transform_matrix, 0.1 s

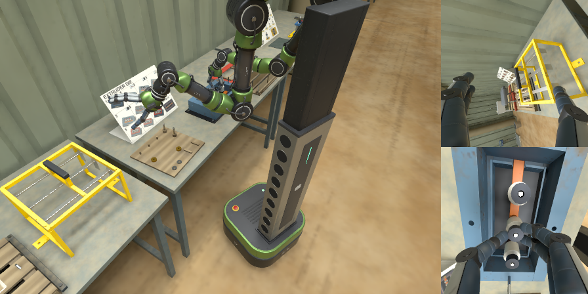R 590 -17 968, -4 -3 -100, -85 -52 5, 17, tips 0 -18 144, 12 17 146, -12 16 146. L 260 665 1246, 36 87 -34, -13 -32 -94, 126, tips 0 75 145, 12 -74 147, -12 -74 147. Base. Camera -625 867 1846, 58 -44 -68, -60 -80 1
right matrix: 0.524 -0.851 -0.041 0.590 -0.852 -0.523 -0.032 -0.017 0.006 0.051 -0.999 0.968; gripper: 0.017; thumb: 0.000 -0.018 0.144; index: 0.012 0.017 0.146; middle: -0.012 0.016 0.146
left matrix: 0.925 -0.128 0.357 0.260 -0.379 -0.317 0.870 0.665 0.002 -0.940 -0.341 1.246; gripper: 0.126; thumb: 0.000 0.075 0.145; index: 0.012 -0.074 0.147; middle: -0.012 -0.074 0.147
base: 0.000 0.000 0.000

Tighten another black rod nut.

right matrix: 0.641 -0.767 -0.037 0.590 -0.768 -0.640 -0.038 -0.018 0.005 0.053 -0.999 0.968; gripper: 0.021; thumb: 0.000 -0.019 0.144; index: 0.012 0.019 0.146; middle: -0.012 0.018 0.146
left matrix: 0.925 -0.127 0.357 0.260 -0.379 -0.315 0.870 0.664 0.002 -0.941 -0.340 1.246
